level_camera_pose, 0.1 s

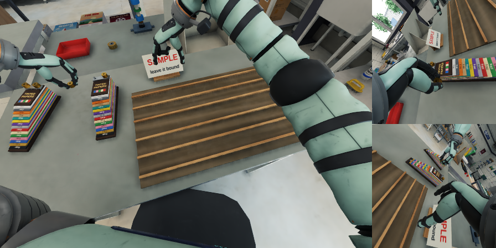R -63 272 381, 0 100 0, -100 0 -1, 50, tips 13 -3 104, 12 82 105, 5 36 62. L -380 297 320, 0 100 -1, -65 -1 -76, 11, tips 13 -28 104, 20 -50 105, 5 -52 105. Base. Head 9 49. Camera 424, -3 87 49, 100 3 0
R484568345500600500400500499050t500500500i500500500m500500500 L405574330500600499435499424011t500500500i500500500m500500500 B500500500 E500500

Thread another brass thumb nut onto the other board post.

Rt499501500m500501499 L409575341500600500443500418000t500492498i499503499m500504499
